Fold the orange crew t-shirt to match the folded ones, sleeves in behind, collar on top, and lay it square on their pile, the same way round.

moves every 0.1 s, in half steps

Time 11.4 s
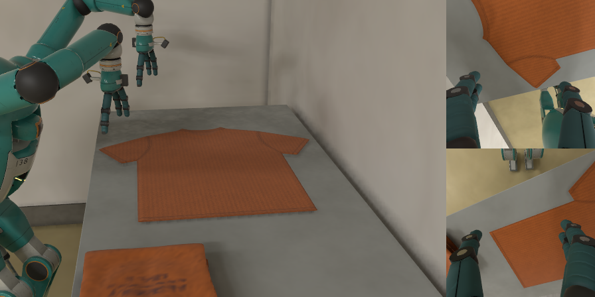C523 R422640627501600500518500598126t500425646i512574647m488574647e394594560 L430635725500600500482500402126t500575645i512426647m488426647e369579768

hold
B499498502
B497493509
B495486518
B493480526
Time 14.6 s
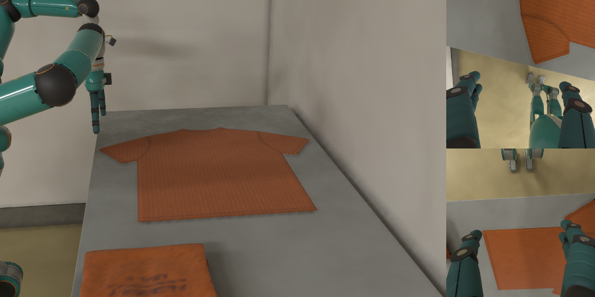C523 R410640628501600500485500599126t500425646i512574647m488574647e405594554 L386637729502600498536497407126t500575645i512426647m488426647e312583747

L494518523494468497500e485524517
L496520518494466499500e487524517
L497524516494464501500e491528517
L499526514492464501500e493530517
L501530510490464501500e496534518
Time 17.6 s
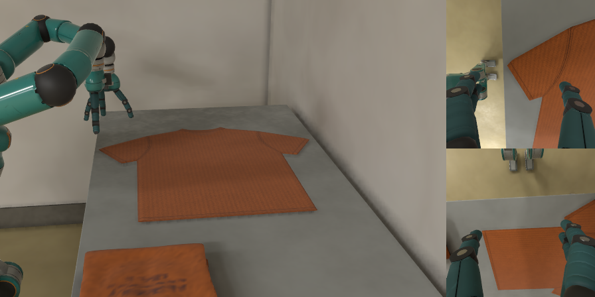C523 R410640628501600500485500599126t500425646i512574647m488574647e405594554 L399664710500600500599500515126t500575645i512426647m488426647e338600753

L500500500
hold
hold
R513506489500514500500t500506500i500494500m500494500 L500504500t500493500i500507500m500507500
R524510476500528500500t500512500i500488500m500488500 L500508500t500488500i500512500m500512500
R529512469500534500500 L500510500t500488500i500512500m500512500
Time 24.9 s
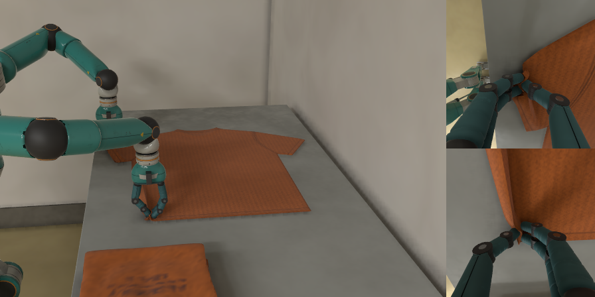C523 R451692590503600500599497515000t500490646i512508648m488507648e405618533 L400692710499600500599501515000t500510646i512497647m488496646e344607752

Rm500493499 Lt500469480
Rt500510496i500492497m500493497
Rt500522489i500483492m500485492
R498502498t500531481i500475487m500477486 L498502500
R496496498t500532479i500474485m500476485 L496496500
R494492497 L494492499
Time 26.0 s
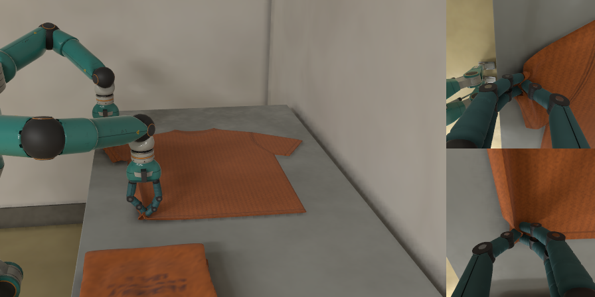C523 R447690589502600500599498515000t500492645i512506647m488504646e403616530 L396690710498600500599502515000t500510646i512497647m488496646e342607753

R478498496 L478498496
R474498496 L474498496
R472498496 L470498497
R469498495e491490485 L467498495
R465500495e491486487 L465500495498500502500
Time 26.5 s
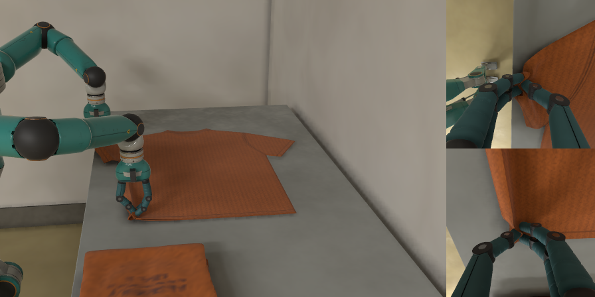C523 R440690588502600500599498515000t500492645i512506647m488504646e401615526 L389689709499600500599501515000t500510646i512497647m488496646e337606755

R463500495500500502500e488492481 L463500493
R473502494e493496489 L473500494
R490500497e495496492 L490500497
Re500500500
R500500500
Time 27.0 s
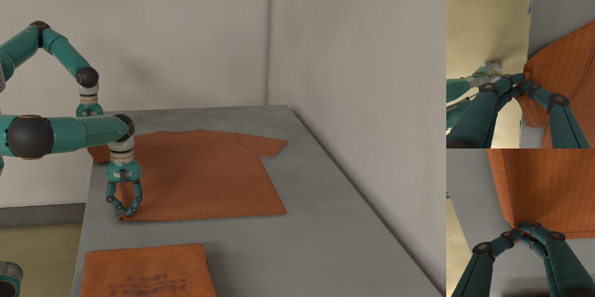C523 R434690588502600500599498515000t500492645i512506647m488504646e399613524 L383689708498600499599502515000t500510646i512497647m488496646e333606756

hold
hold
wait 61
R488500499 L488498499
R478500496 L478498498500500502500
R471500494 L474498496500500504500
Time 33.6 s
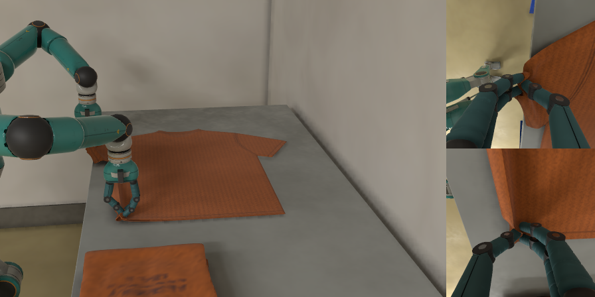C523 R432690587502600500599498515000t500492645i512506647m488504646e399613522 L381689707497600499599503515000t500510646i512497647m488496646e332606756

R474500496 L474498496499500506500
R474500496500500502500 L474498496499500506500
R474500496 L474500496
R471500494 L474500496500500504500
R473500494 L474498496499500506500
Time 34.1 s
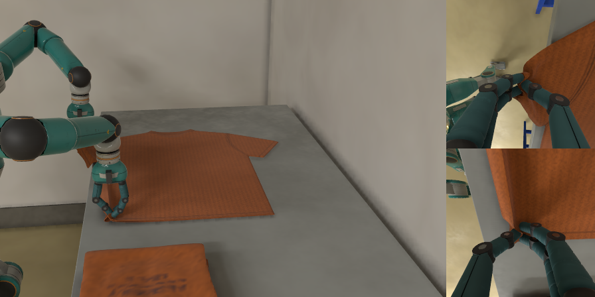C523 R424690586501600500599499515000t500492645i512506647m488504646e397613519 L374689706493600499599507515000t500510646i512497647m488496646e328605757

R474500496500500502500 L474498496499500506500
R474500496 L474498498
R474500496 L474498496498500504500
R474498496 L476498496499500506500
R484500497 L486500497
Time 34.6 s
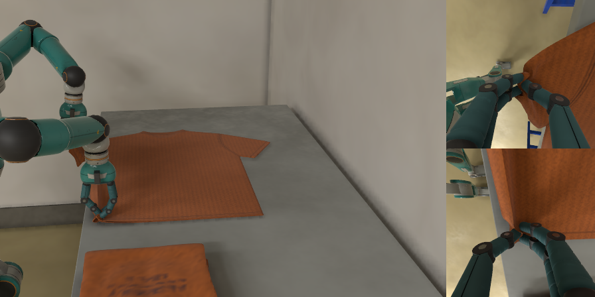C523 R417690585500600501599500515000t500492645i512506647m488504646e395612516 L367688706488599498598512515000t500510646i512497647m488496646e325605758

R496500498498500502500 L496500500
hold
R500500500500500500500
hold
hold
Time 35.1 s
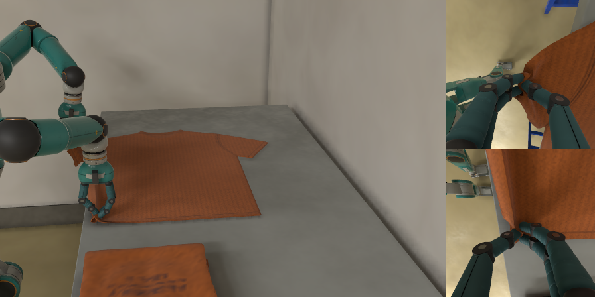C523 R416690585500600500599500515000t500492645i512506647m488504646e394612516 L366688706488599498598513515000t500510646i512497647m488496646e325605758

hold
hold
hold
hold
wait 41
R500496500500500502500 L500488500
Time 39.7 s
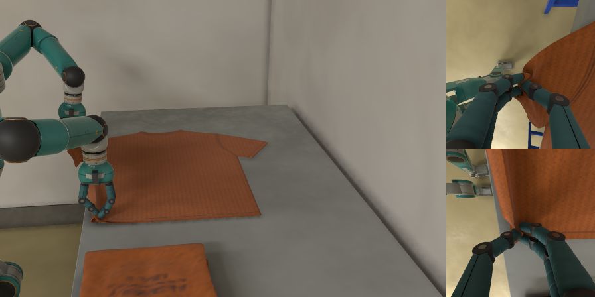C523 R416690585500600500599500515000t500492645i512506647m488504646e394612516 L366688706488599498598513515000t500509646i512497647m488496646e325605758

R502492500500500504500 L502476500500500498500
R502490500498500504500 L504470502
R502492500498500504500 L506470501
R504490502498500504500 L510468503
R504490500499500506500 L514466503
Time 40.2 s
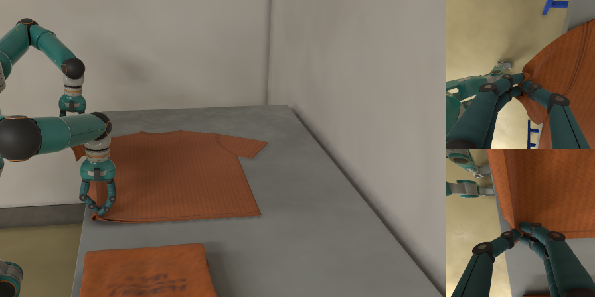C523 R417688585496600499599504515000t500492645i512506647m488504646e395612517 L368681706489599498598512515000t500509646i512497647m488496646e322604758

R506490499501500506500 L518464502
R506490501501500506500 L522464504
R508488501499500506500 L527464506502500498500
R510488501499500506500 L533464507
R512488501499500506500 L539464507e521484492
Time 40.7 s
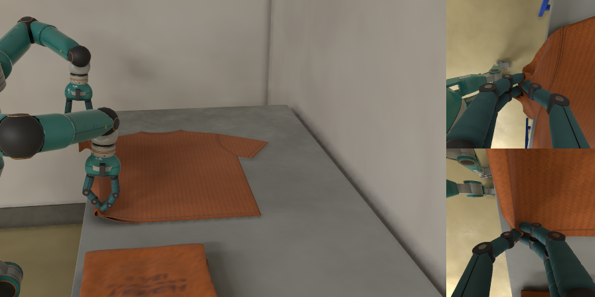C523 R419684585490599499598510515000t500492645i512506647m488504646e396611519 L374671707489599499598511515000t500509646i512497647m488496646e325602757

R512490501499500506500 L545466506e527486492
R514490501499500508500 L549468508
R516490503499500508500 L553472509500500498500
R516492503499500506500 L559472511
R516492503499500506500 L563476513
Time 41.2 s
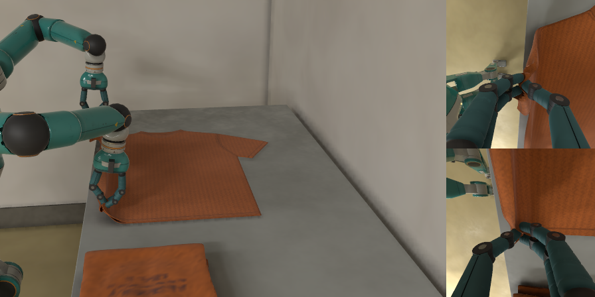C523 R423682585484599497598517515000t500492645i512506647m488504646e398611522 L388662709490600498598510515000t500509646i512497647m488496646e333599754

R518494500499500508500 L567480512
R520494502499500508500e510498517 L569486512502500498500
R520496502499500508500e510500517 L571490512
R522498502499500506500e510502517 L573494512
R520502504499500506500e512504521 L575500512502500498500
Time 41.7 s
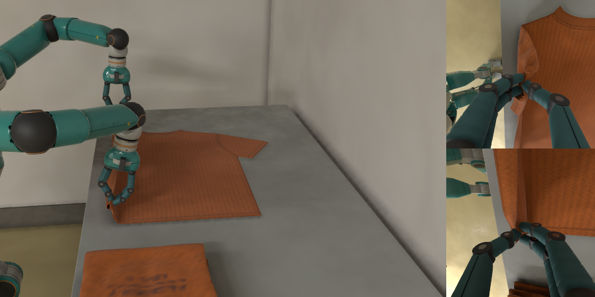C523 R428680586476597496596524514000t500492645i512506647m488504646e401612527 L407658712491600498598510515000t500509646i512497647m488496646e347599749

R520500504499500508500 L575504512e550498472
R520500504499500508500 L571508514
R520502502499500506500 L571512512502500496500
R518506502499500506500 L567520510
R518506502499500508500 L565522510
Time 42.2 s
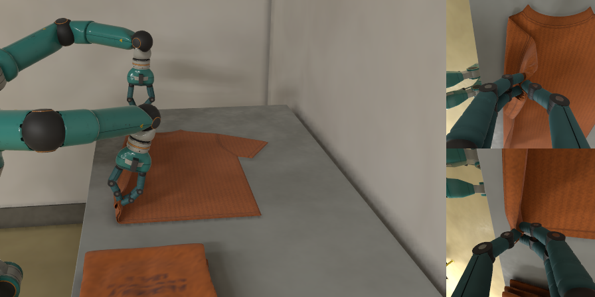C523 R433681587470595495594531514000t500492645i512506647m488504646e404613533 L427661715492600499599508515000t500509646i512497647m488496646e361601740

R518508502499500508500 L559524509
R516508503499500506500 L555528509
R514508503499500506500 L551530508502500496500
R512510503499498506500 L545534506
R510510503499500506500 L539534507
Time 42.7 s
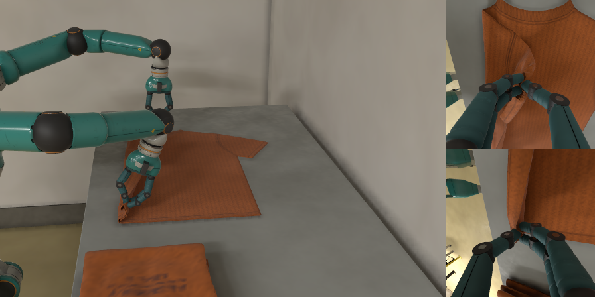C523 R437683587463593494592538514000t500492645i512506647m488504646e407617539 L442669717493600499599507515000t500509646i512497647m488496646e372607732

R510510503501500506500 L535536505
R508510501501500506500 L530536503
R506510501499500506500 L524536504502500498500
R506510499498500504500 L518534504
R504510502498500504500 L516534503
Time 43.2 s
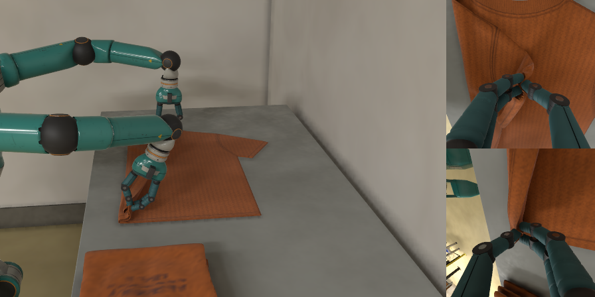C523 R439686588458590494589543513000t500492645i512506647m488504646e408620544 L449679718494600499599506515000t500509646i512497647m488496646e379614725

R504510502498500504500 L512534501500500498500
R504510500498500504500 L508532499
R502510500500500504500 L504530502
R500508500500500504500 L502526500
R500504500 L502514500
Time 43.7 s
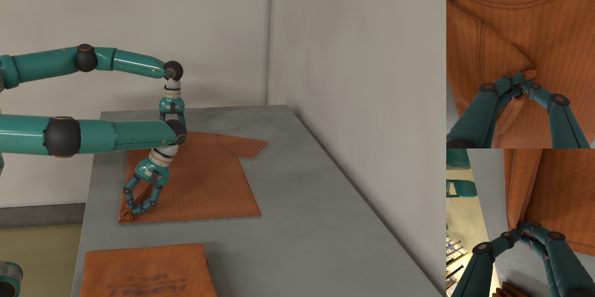C523 R440688588454589493588546513000t500492645i512506647m488504646e409622547 L452687718494600499599506515000t500509646i512497647m488496646e381619723

hold
L500500500
hold
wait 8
L492482499500500502500
L484466499499500506500
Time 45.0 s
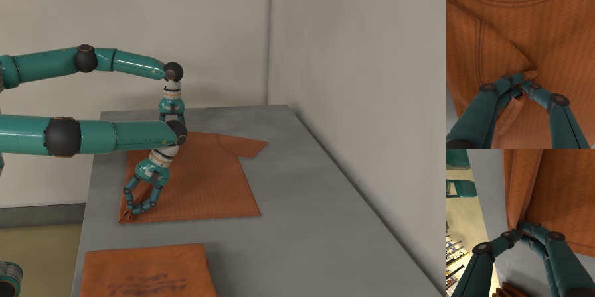C523 R440688588454588493588547513000t500492645i512506647m488504646e409622547 L451686718494600499599506515000t500509646i512497647m488496646e380619724

L480460500499500508500
L480464496499500508500
L480472496499500508500
L480480498499500508500
L476484496499500508500
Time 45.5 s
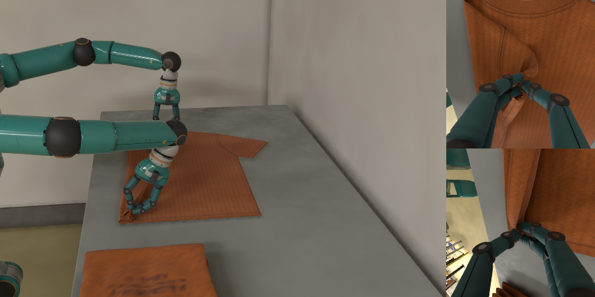C523 R440688588454588493588547513000t500492645i512506647m488504646e409622547 L445678718487599498598513515000t500509645i512497647m488496646e379614725

L473488494499500508500e493484509
L472492496499500510500
L474494496497500510500
L478496496497500510500
L484498497499500508500
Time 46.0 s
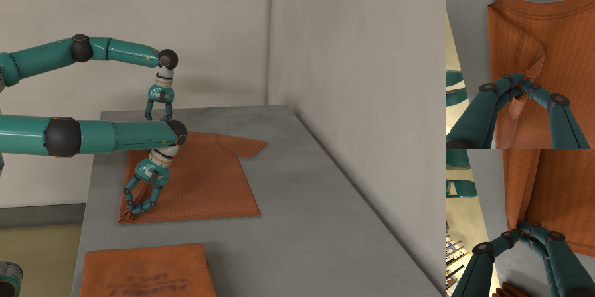C523 R440688588454588493588547513000t500492645i512506647m488504646e409622547 L438675717478598497596522515000t500509645i512497647m488496646e377612728

L494504499499500506500
L500508500
R500500500500500502500 L506516499500500502500
R500500500 L510522501
L514530503
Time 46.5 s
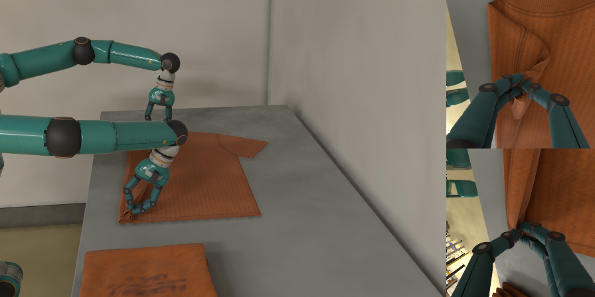C523 R440688588453588493587547513000t500492645i512506647m488504646e409623547 L438679716475597496596525514000t500509645i512497647m488496646e379614725

L518534504
L524540502
L528540504500500502500
L518526502
hold
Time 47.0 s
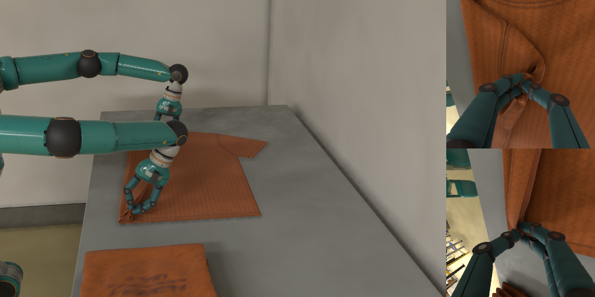C523 R440688588453588493587547513000t500492645i512506647m488504646e409623547 L444688717474596496595527514000t500509645i512497647m488496646e385622716

L500500502502500498500
L500500500
hold
hold
hold
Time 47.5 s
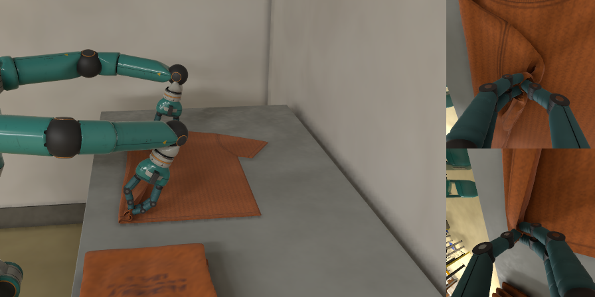C523 R440688588453588493587547513000t500492645i512506647m488504646e409623547 L444688717475597496596526515000t500509645i512497647m488496646e385622717

L498496500
R498498500 L486476499500500498500
R496494498 L474452496499500494500
R492490499 L463442493501500492500
R492490499 L459444492501500492500
